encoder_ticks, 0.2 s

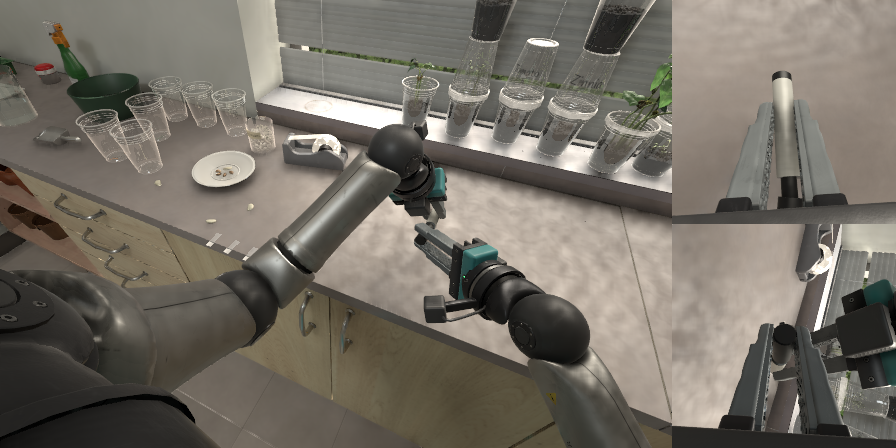R joints 20 15 -42 105 -146 40 -95, 458 116 898, 57 74 -34, 25 24 94, 17. L joints 31 15 -17 98 24 -85 -138, 545 124 878, 57 -20 -80, 22 -90 38, 16. Torso joints 229. Camera 79 44 1282, 60 38 -70, 53 -85 0
2280,2221,1571,3247,387,2500,966,17,2397,2224,1849,3158,2322,1082,473,16,229

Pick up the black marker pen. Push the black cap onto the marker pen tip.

2351,2271,1532,3198,565,2469,899,0,2396,2225,1851,3159,2323,1083,472,0,229
